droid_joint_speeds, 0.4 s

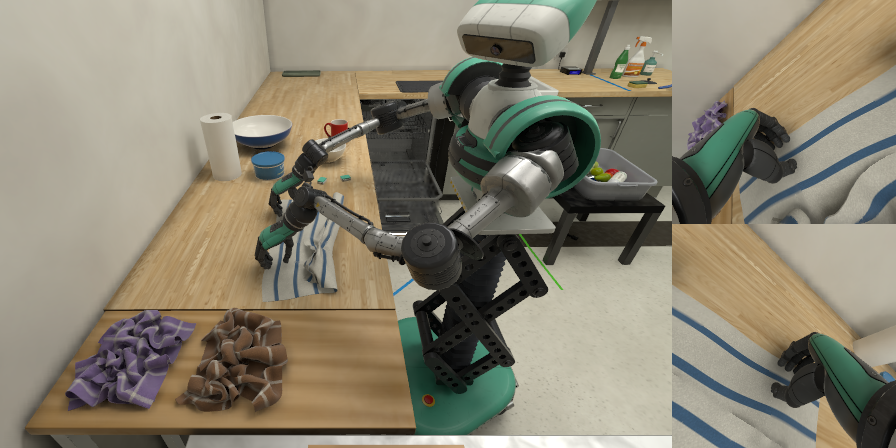R joints 62 34 -74 87 37 -64 54, 581 -113 931, -1 0 -100, 100 4 -1, 27, tips 15 26 124, 21 68 125, 4 68 126, -12 69 121, -27 71 109. L joints 59 35 -70 89 33 -67 58, 574 121 931, -1 0 -100, -100 -3 1, 27, tips 15 -26 125, 21 -68 125, 4 -68 125, -12 -68 122, -27 -70 109. Torso joints 353. Base. Camera 397 856 1557, 2 -82 -57, -100 -2 -1

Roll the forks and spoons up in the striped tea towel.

[-0.01, -0.01, 0.00, -0.01, -0.01, 0.01, 0.00, 0.72, 0.000, 0.000, 0.000, 0.000, 0.000, 0.000, 0.000, 0.000, 0.000, 0.000, 0.000, 0.000, 0.000, 0.000, 0.000, -0.01, -0.01, 0.00, -0.02, -0.01, 0.02, 0.00, 0.72, 0.000, 0.000, 0.000, 0.000, 0.000, 0.000, 0.000, 0.000, 0.000, 0.000, 0.000, 0.000, 0.000, 0.000, 0.000, 0.000, 0.000, 0.000, 0.000]
